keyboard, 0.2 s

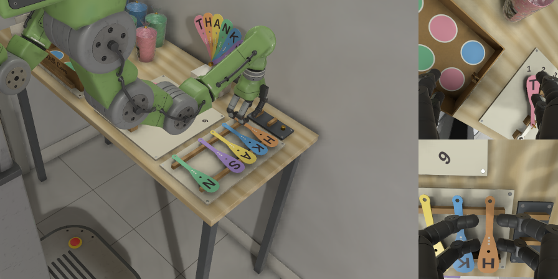R 182 842 1006, -1 100 0, 66 1 75, 21, tips 18 -19 130, 18 18 130, -18 18 131, -18 -19 131. L -250 759 1188, 21 96 18, 97 -20 -11, 126, tips 18 74 147, 18 -74 147, -18 -74 147, -18 74 147. Base. Camera 1671, 6 68 73, 100 -9 0

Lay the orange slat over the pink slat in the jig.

R> d4 f10 s1 e2 x1
